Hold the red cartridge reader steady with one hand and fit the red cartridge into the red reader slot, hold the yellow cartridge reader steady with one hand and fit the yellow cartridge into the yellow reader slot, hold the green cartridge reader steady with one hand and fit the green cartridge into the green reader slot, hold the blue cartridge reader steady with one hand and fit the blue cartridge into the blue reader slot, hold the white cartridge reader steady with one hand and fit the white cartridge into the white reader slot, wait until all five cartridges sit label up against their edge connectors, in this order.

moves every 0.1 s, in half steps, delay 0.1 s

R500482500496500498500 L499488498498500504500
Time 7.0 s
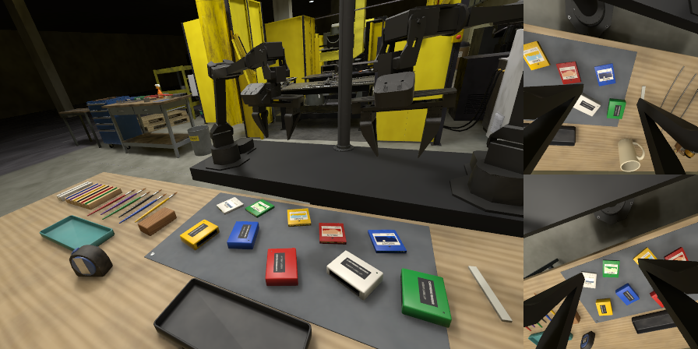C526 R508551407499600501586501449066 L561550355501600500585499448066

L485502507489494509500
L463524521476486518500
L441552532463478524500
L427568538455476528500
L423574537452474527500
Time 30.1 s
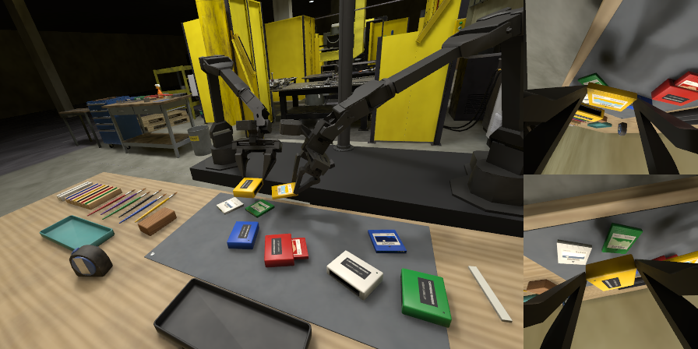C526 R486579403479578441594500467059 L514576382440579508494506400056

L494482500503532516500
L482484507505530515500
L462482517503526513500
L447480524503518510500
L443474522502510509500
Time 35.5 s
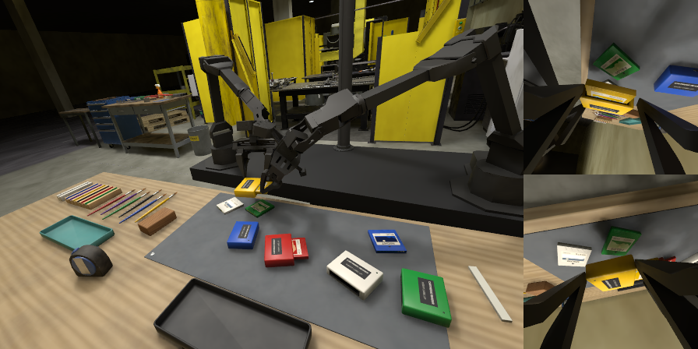C526 R487579404481579442595499468059 L498577388439574527467507406066

L573438438497476503500
R486484475496506498500 L586440419496462498500
R455490441496518498500 L591450409495448491500
R417496405496530498500 L594458404495440488500
R389498382497538500500 L597466398495436485500
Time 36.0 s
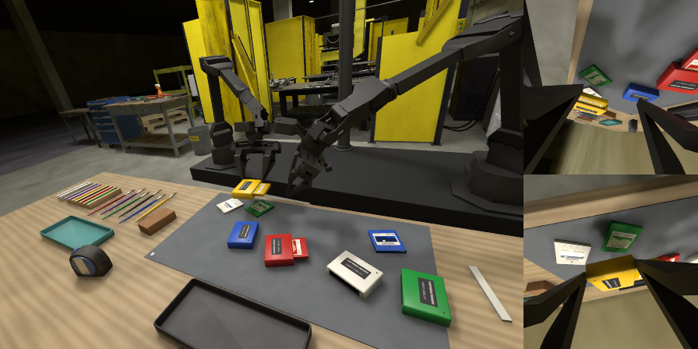C526 R480580395475579444591499459059 L515573372441580507500509400066

R377498374498540501500 L604472390497434487500
R379496374497538503500 L610476382498428488500
R398506390497530503500 L615480379498424494500
R427522415496522501500 L613486380496422501500
R460538447496512501500 L607490385491426508500
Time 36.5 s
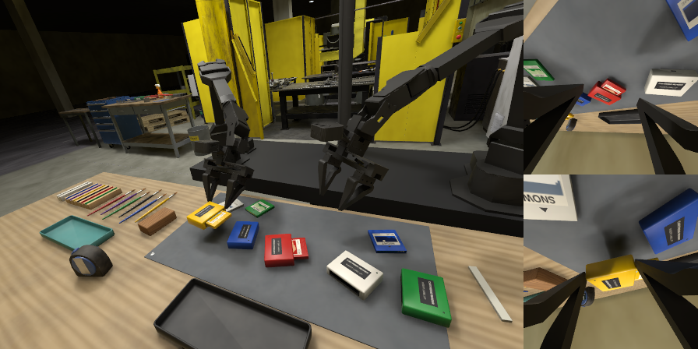C526 R459584376462579451580502441059 L536574351452586481549508413066

R485546476497506503500 L598492390488430513500
R499538490 L590492396485436513500
R503526495498498501500 L587494402482440513500
R504516499 L585506409482446510500
L576522417484450506500
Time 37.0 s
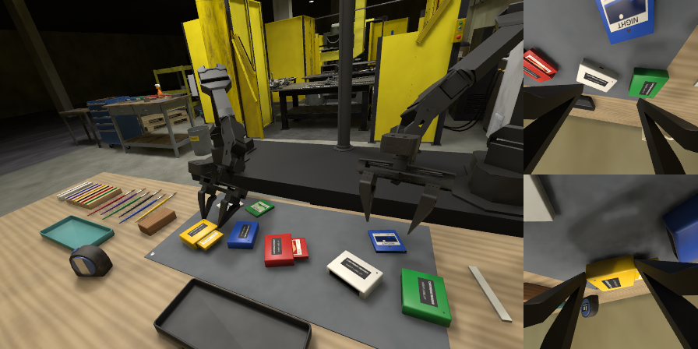C526 R457593374460579453578503438059 L555578330464581454585507447066

L559532434487464503500
L533536459492480499500
L513532481
L500518494
hold
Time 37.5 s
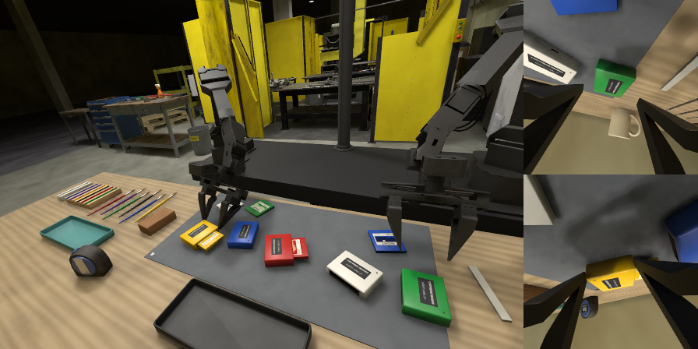C526 R457593374460579453579503438059 L563584322473578444592505462066

hold
hold
R504498499499498498510
hold
R506490498 L497498500
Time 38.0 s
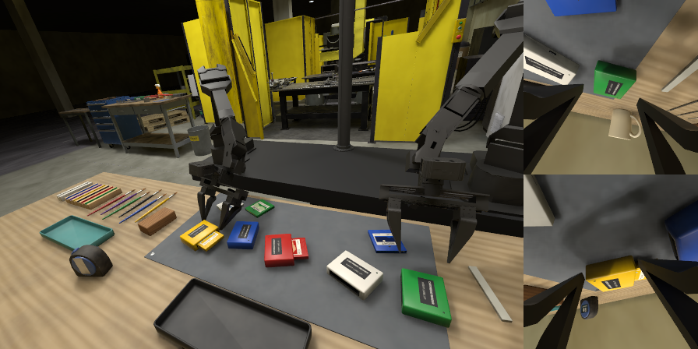C526 R457594374461579453579503438066 L563585322473578444592505462066

R513454497494498500500 L497504497500500503500
R528416499493500498500 L496512493
R554394514490504498500 L497522490
R584386528488508495500 L497526487
R616412546488512495500 L498528488498500501500
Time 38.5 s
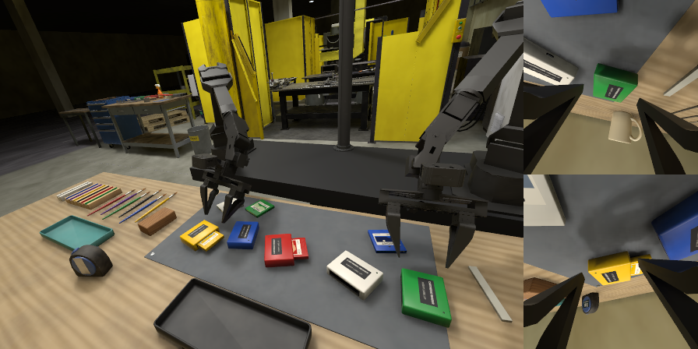C526 R463586377459579454577503437066 L562588321472578444592506462066

R634440559490516495500 L498526491
R641462569493520495500 L498522494
R636478573496520498500 L499516496
R618496570497520500500
R596514560498518501500 L500502497
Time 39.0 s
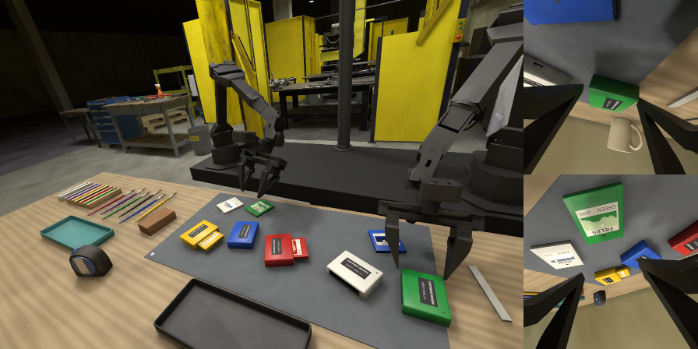C526 R489583392454579459568501427066 L562593320472578444592506462066

R555522537498512501500 L500500497
R520526514498506501500
R499516498
hold
R495500494
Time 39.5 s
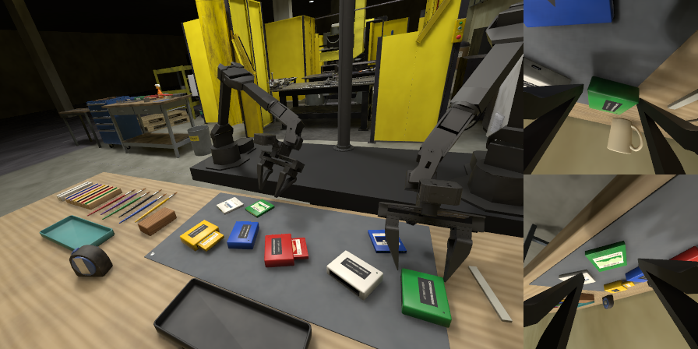C526 R495588397451579462564502423066 L562593320472578444592506462066

hold
hold
hold
R492506494
R488520492498500501500
R485530492
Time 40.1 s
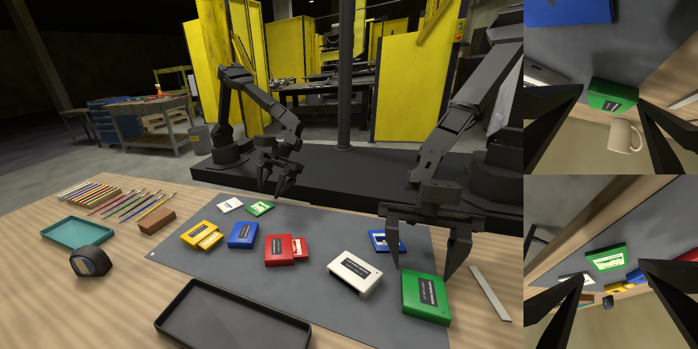C526 R495590397451579462564502423066 L562593320472578444592506462066

R485532492
R489526493
R493518495
R496508495
hold
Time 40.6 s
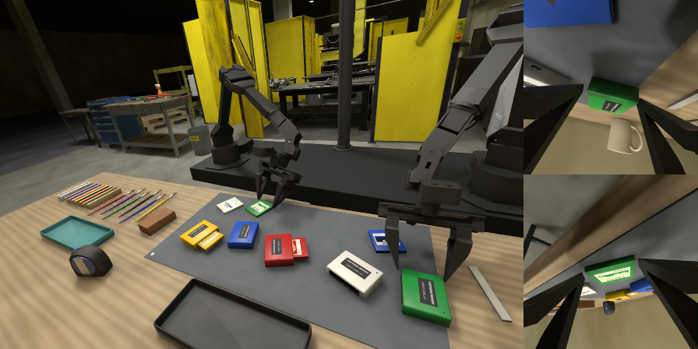C526 R493596396451578462564503423066 L562593320472578444592506462066

hold
R499496496499500498460 L499496498498500501460
R499496496499500498460 L499496498498500501460
R497496497499500498460 L499496498498500501460
R497496497499500498490 L499496498500500500490
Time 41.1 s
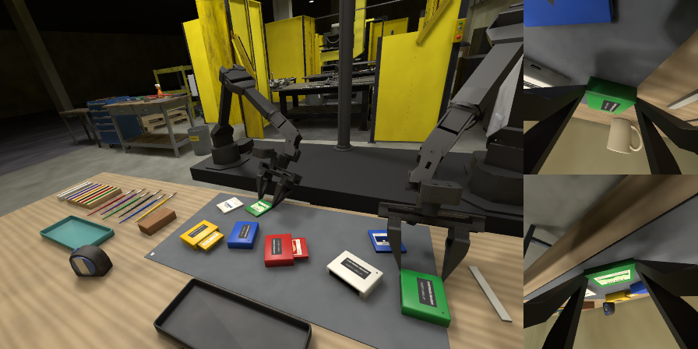C526 R493596396451578462564503423056 L562593320472578444592506462059

R497490497499500498490 L496492498500500500490
R498458494497500497490 L489468496498500504490
R499424490498494494500 L483442496498500507500
R505402488499476490500 L479420503498502510500
R516392481500456484500 L472404513496506511500
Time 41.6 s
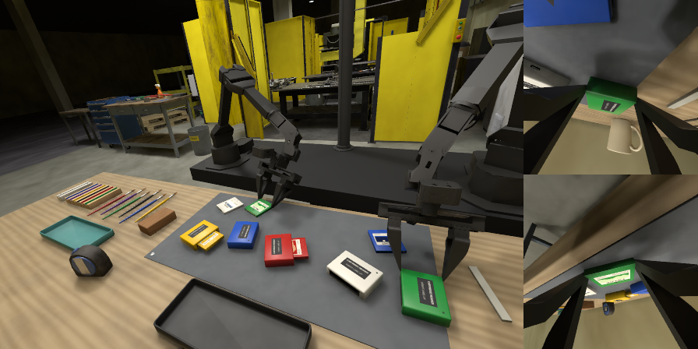C526 R493594397452579463566505425056 L562592320473579445592505461059

R524406479503436482500 L465412536496508511500
R527426479506426482500 L460426558496512511500
R529438478504422483500 L454440576498514510500
R530444480503424485500 L453448587498516510500
R530448480498426486500 L453458590498516507500
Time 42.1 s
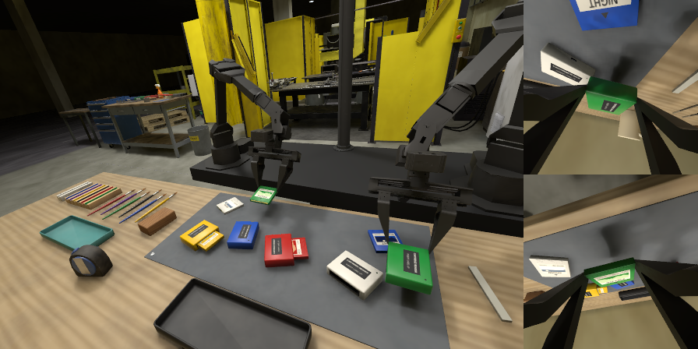C526 R498582393483586452596503471056 L556582332467578447589506454059

R529450478495428488500 L453464590498514507500
R526452478489432491500 L453472590498516504500
R524456479487436490500 L453478593498516504500
R523458481482440489500 L453482593500516503500
R521462482482444489500 L454482591500516503500
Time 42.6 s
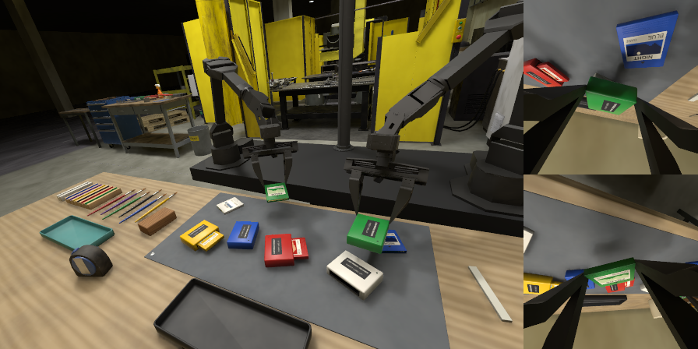C526 R503579390509586450598501518056 L549580349462579451584506446059

R520474483482450489500 L455480589500516503500
R518488484485456489500 L458476583500514503500
R517488486487460488500 L463476568500512503500
R517488486487464488500 L469478550
R517486483487464488500 L478480529498504504500
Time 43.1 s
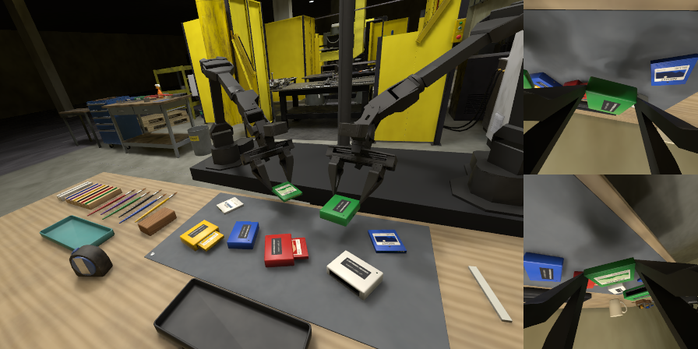C526 R507578387532581451584500554056 L543579366458579455578506437059

R522482479487466488500
R535480470490470488500
R544476460491476489500
R547478457
R541482462
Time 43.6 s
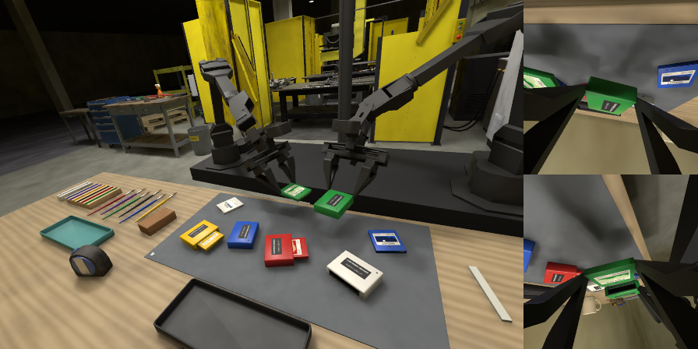C526 R513578383547576455568500573056 L542579368458579456577505436059

R533482471497498497500
R526482481
hold
hold
hold
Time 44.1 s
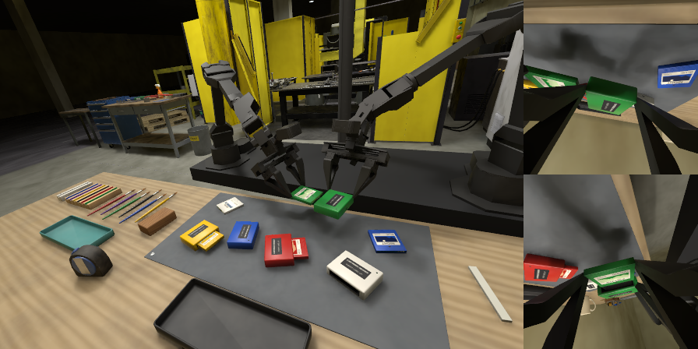C526 R517579380548576456568499574056 L542579368458579455577505436059

R506480492
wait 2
R507476486495498497500
R510474481492496497500
R510472475490496495500
R509474474490496495500
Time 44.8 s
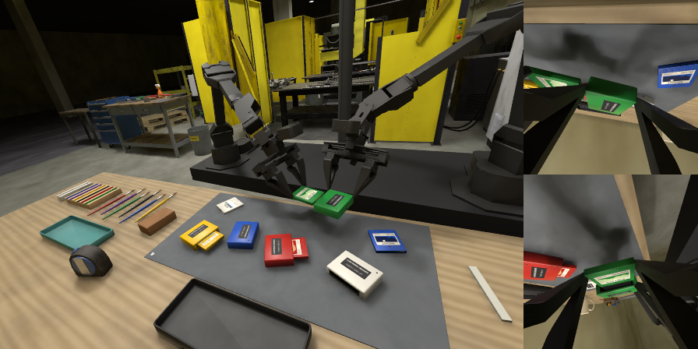C526 R518578378550575456566500575056 L541579368458579455577505436059

R509476477
R510478481
R510480484496500498500
R511480485
R515480484
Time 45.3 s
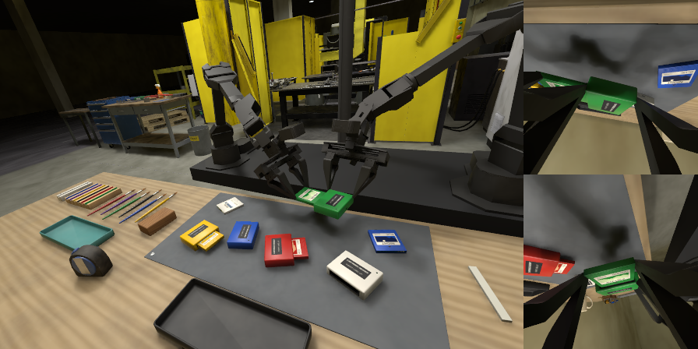C526 R519578376550574456566501575056 L542579368458579455577505437059

R520480483
R525478484 L487484506
R528476484 L484484509500504506500
R530476482496498495500 L483484511500506506500
R528478484 L483484511
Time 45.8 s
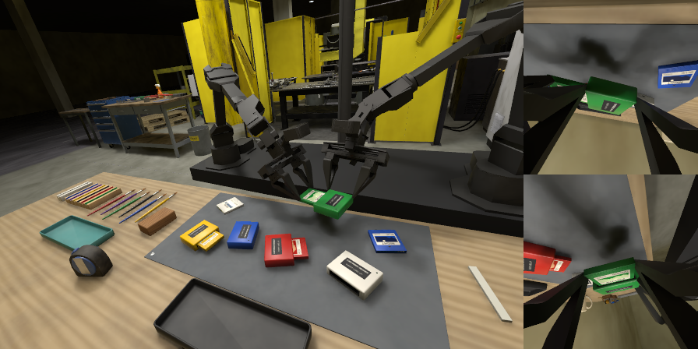C526 R522578374550575456566500575056 L541579369458579456577505436059

R522478486
hold
L487484506
L487484509500504506500
hold
R517474496 L485482510500506506500
R537464500495498491500 L477476528501512510500
R559454505494496487500 L468470549500520513500
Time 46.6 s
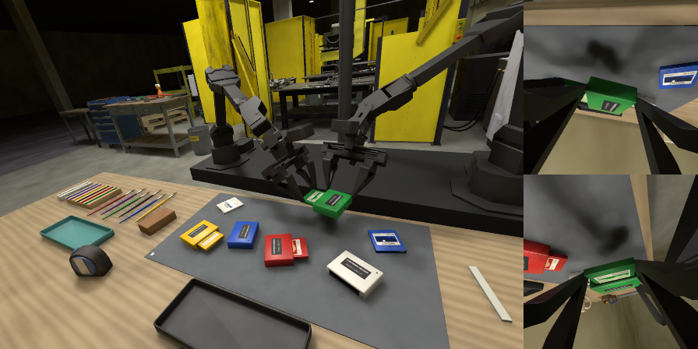C526 R523578372551574456566500575056 L541579369457579456577506436059

R584448512493494482500 L459466572502528514500
R602442521492492481500 L453462590503534516500
R606442525 L453462596503536516500
R602442524490488485500 L457464592502534514500
R578452518489488491500 L468468567499524511500
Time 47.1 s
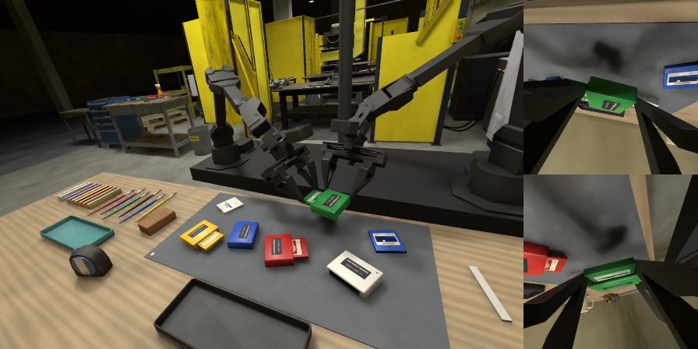C526 R524578372552573456568496573056 L540578369455579457575507434059

R552460508490490498500 L481474540498510507500
R523468499490492503500 L495480512498500504500
R501474492491494508500 L505484490498492501500
R501474492493496504500 L502484490
R506474495494498500500 L498482494498500501500
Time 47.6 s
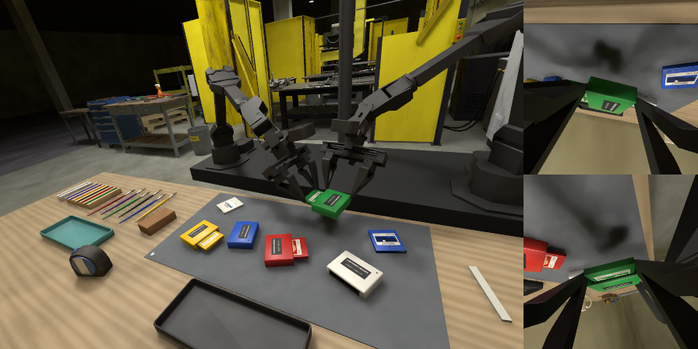C526 R524577372551574456566500575056 L541579369457579456577507437059

R507474496 L496482495
hold
hold
R506472495495500497510
hold
hold
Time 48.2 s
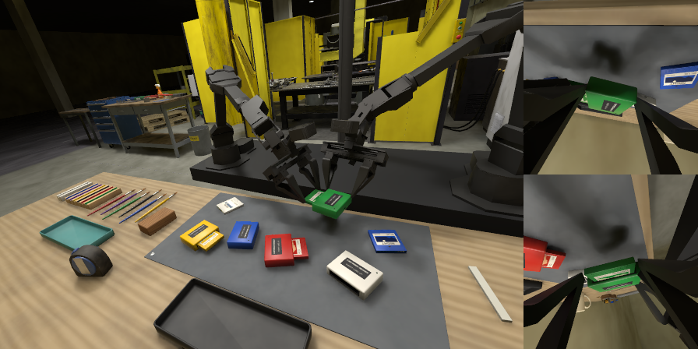C526 R524577372551574456566500576066 L541579369457579456577506436059

L492480497500500506500
R494468502
R475460516
R448454529493510498500
R421444528492526497500
R411446518492540497500 L502480475500496506500
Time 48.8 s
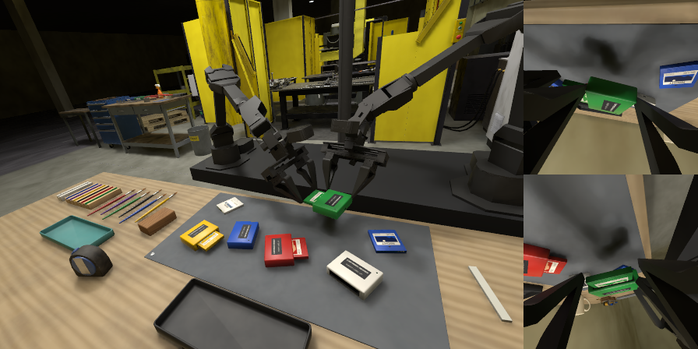C526 R518577376548575455568500573066 L541579369457579456577506436059

R415456505493548498500 L524480432499490508500
R425462496493552501500 L546482387499482508500
R436466489493548501500 L561480356498476510500
R443466488491544502500 L566480346497474508500
R448466489491540502500 L569486349495476507500
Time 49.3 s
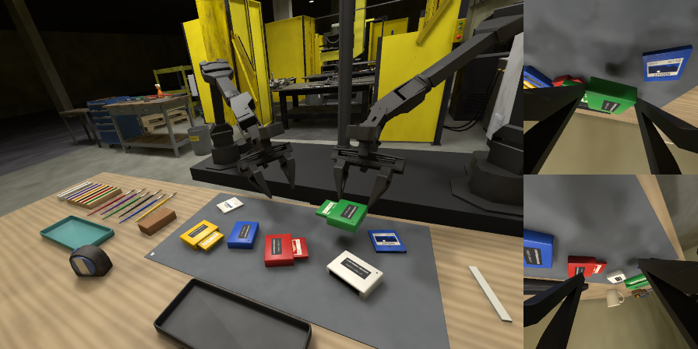C526 R503577376529576442590498543066 L550580348462579451584506446059

R450466490491540502500 L570492354497478505500
R449468493493540504500 L574504358495480504500
R447474490494544502500 L565516379497482503500
R441482487495548504500 L547534413497486503500
R435492482495550504500 L525548452
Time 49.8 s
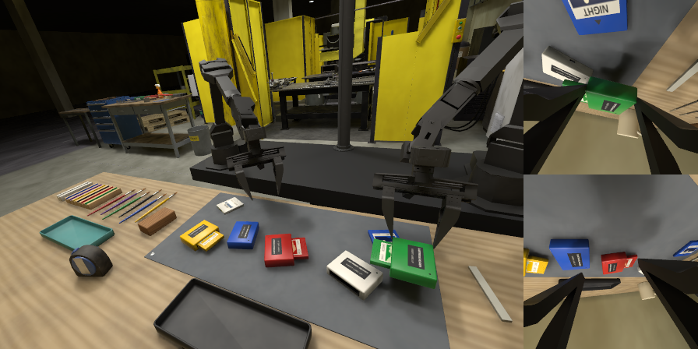C526 R492577374508577436600498510066 L564583321470578444591506460059

R431506480497552503500 L508554482498498501500
R442520478498542504500 L500544497
R460526481498526504500 L498532501
R480520486497510503500 L497518500
hold
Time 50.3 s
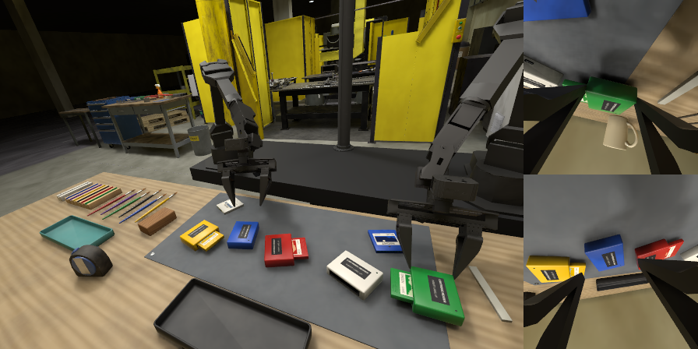C526 R482583373489578438599500483066 L566593319471578444592507462059

L497500500
hold
hold
L498498501500500500510
hold
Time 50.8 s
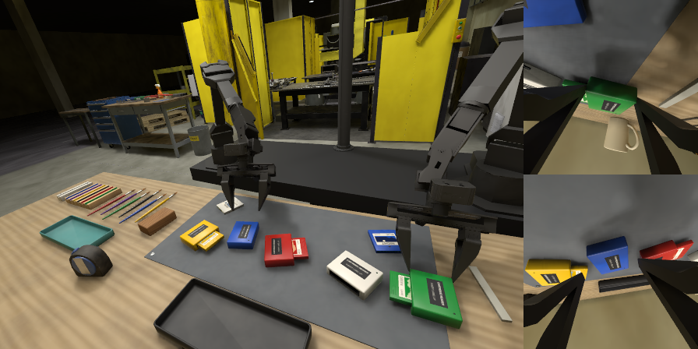C526 R482584372489577437599500483066 L566593319471577444592506461063

hold
hold
R498494491 L493476504500502503500
R500498487 L486440512500502506500
R500504482494502500500 L477414541499496508500
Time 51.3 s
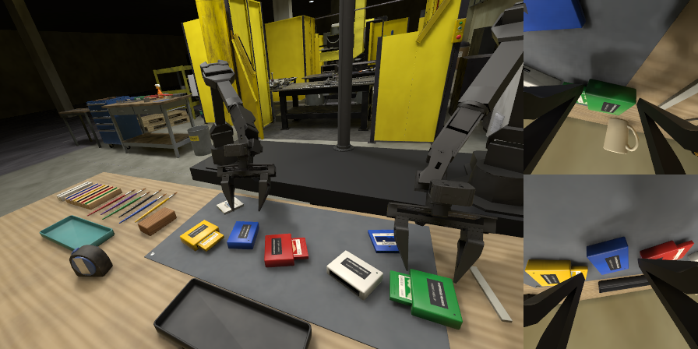C526 R481586372489578438599501483066 L566592321472579445592505460066

R499510477 L468400583499486511500
R499514477494502500500 L466426624501474507500
R499516483 L468462654503466500500
R500514487497500500500 L474488651503460497500
R499510490 L479506636502460493500
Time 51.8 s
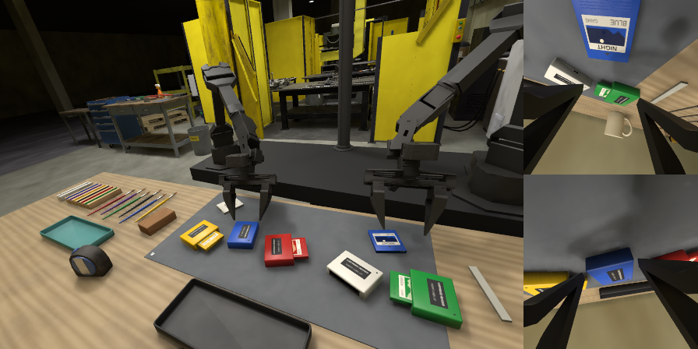C526 R481592371488577438598501482066 L561584347484580442598506481066

R499506493 L488520597499466493500
L495526549498480494500
L498524513
hold
L495502494
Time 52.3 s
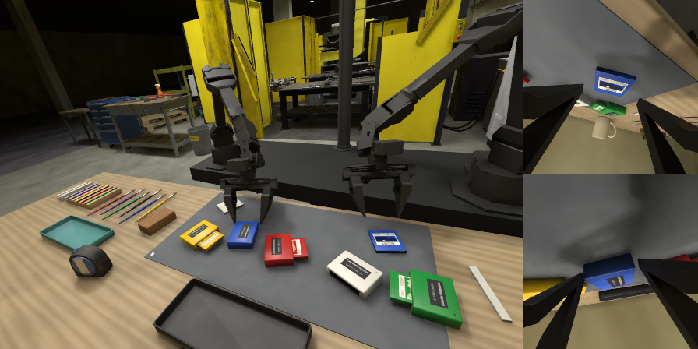C526 R481593370488577437598501482066 L561589355494580440600502492066

hold
hold
L497508490
L496520483
L497532481498498501500
L499534483
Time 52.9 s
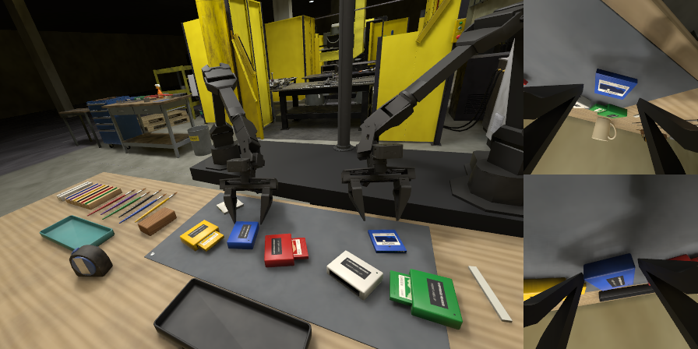C526 R481593370488577437598501482066 L561592354494580440600502493066

L498530488
L496522493
hold
hold
L500500497
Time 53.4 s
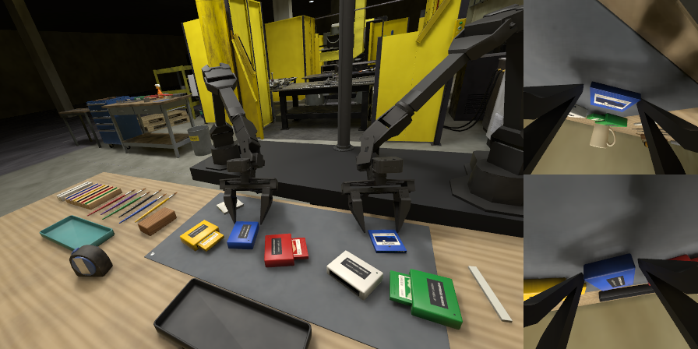C526 R481593370488577437598501482066 L560597353494580440600502493066

hold
R499492496499502498460 L500498497498500501460
R499492496499502498460 L499498498498500501460
R499492496499500498490 L499498498498500501460
R499492496499502498490 L499498498498500501490
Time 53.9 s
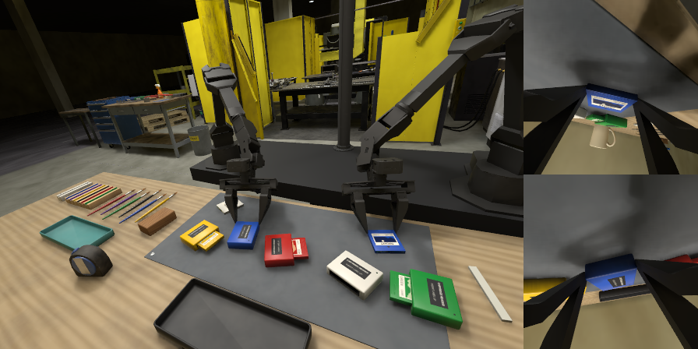C526 R481593370488577438598501482059 L561597352494580440600502493056

R499486496499502498490 L497492497498500501490
R500454494495500497500 L490462498500502503490
R503418492492498497500 L485430497501508504500
R506394492492492497500 L475410495504524505500
R510376487490484495500 L465406493504542505500
R514390483492476494500 L459424493503560500500
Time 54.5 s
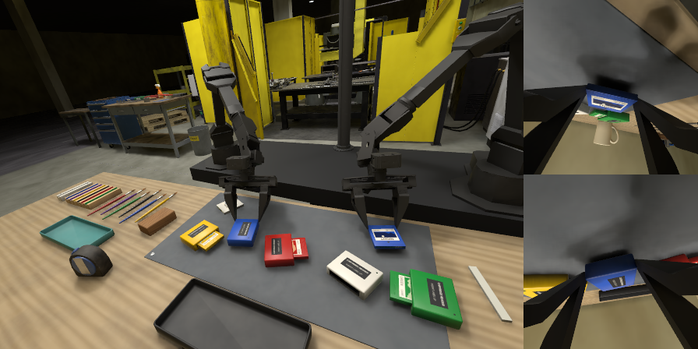C526 R482588371490578439599502486059 L560591352492581441599499484056

R515414484492470494500 L454438495503570500500
R517430486493468495500 L455448496502574499500
R520436486493466495500 L458454497499574498500
R519438489495466497500 L455452496496572501500
R518442490495466497500 L451448495494568502500
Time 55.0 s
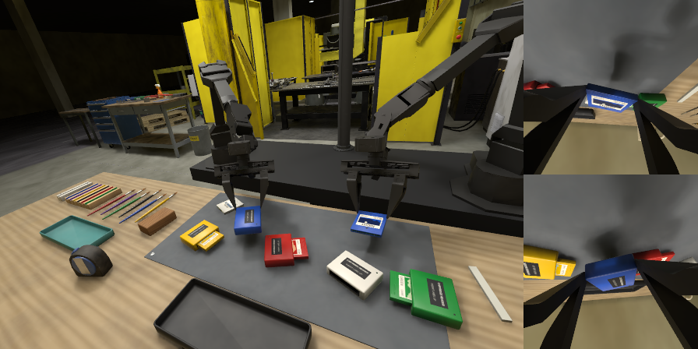C526 R485582371505581441599503513059 L551582351467583454574492433056

R515456490499466498500 L454448495493564504500
R515468490502464499500 L454446495492560506500
R515470490503460500500 L456442495491558508500
R516470491501458502500 L459444495491554508500
R519470492501454502500 L462452496491550508500
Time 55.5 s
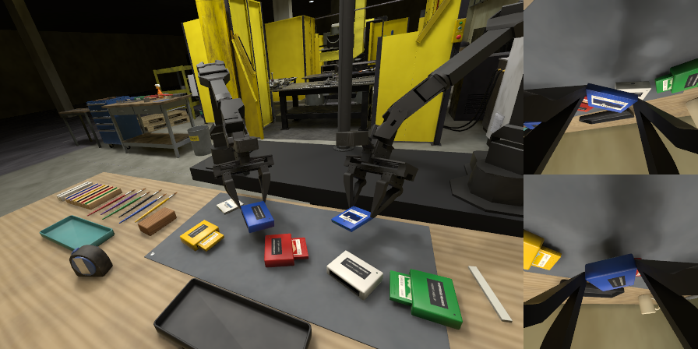C526 R488580371519584449590505542059 L544578351453583469534484407056

R520464493501450504500 L463462497492548506500
R522464495500446506500 L463464497492546506500
R523464499501442507500 L465464496491546505500
R523466499499440508500 L468466496491544505500
R523466499498440510500 L469468498491544505500
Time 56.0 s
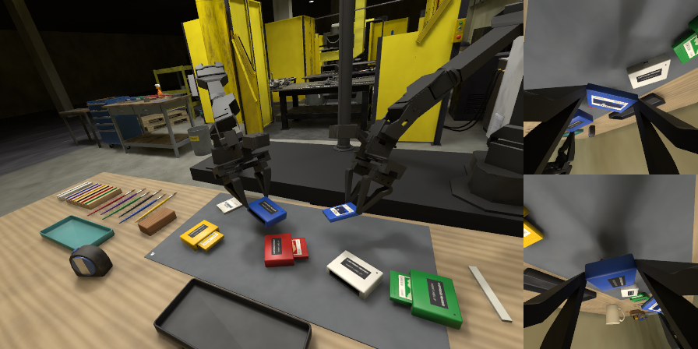C526 R492578372531587461568509572059 L540575351446582481501478403056

R521466497497440508500 L469468498491544508500
R521466497495438510500 L467466499491546508500
R523468499493438511500 L466464497489548509500
R524470500493438511500 L466464497488550510500
R523470502492438512500 L465464499486552512500
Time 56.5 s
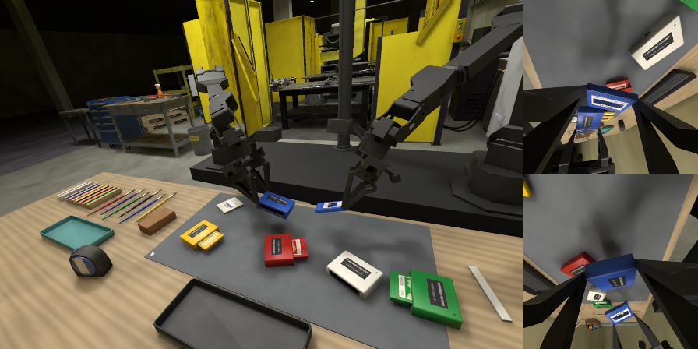C526 R496575373537590478524514596059 L535571351440580496463468413056

R524470503490438513500 L463464497486554512500
R524468503489438512500 L460462500485560513500
R524468503489436512500 L459462504486562515500
R524468503488436510500 L453468522490554513500
R524468503486438512500 L449478539493540511500
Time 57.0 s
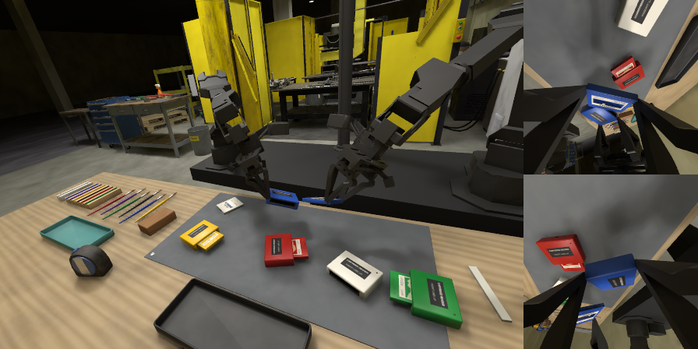C526 R499573375536593490482518597059 L529568352437577513434457438056

R524468503485438510500 L451486544
R524470503484440509500 L458488541497510505500
R520472502487450506500 L470488526498502504500
R514474498488464502500 L478486511
R509476498493478501500 L484486500
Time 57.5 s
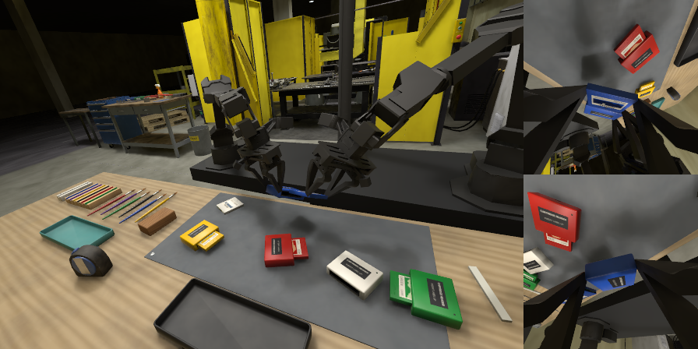C526 R503571376532595498441522578059 L522569359439576520428455448056

hold
R505478496494496500500
hold
hold
L486482502500502506500
L482484507501504507500
